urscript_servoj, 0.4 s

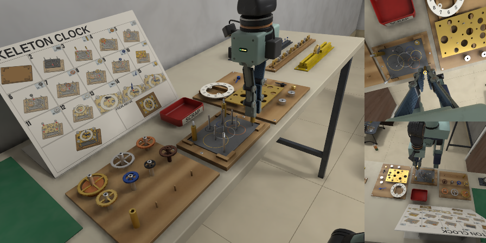R joints 6 23 -4 127 3 31 -12, 401 -64 62, -1 0 -100, -1 -100 0, 10. Torso joints 343. Base. Camera 130 451 396, 60 -60 -53, -75 -65 -11
servoj([0.1098, 0.4036, -0.0679, 2.2126, 0.0509, 0.5334, -0.2033])
rq_move(236)
set_torso([0.343])
set_base([0.000, 0.000, 0.0000])

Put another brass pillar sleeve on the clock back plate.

servoj([0.1128, 0.4314, -0.0645, 2.2167, 0.0546, 0.4991, -0.2064])
rq_move(241)
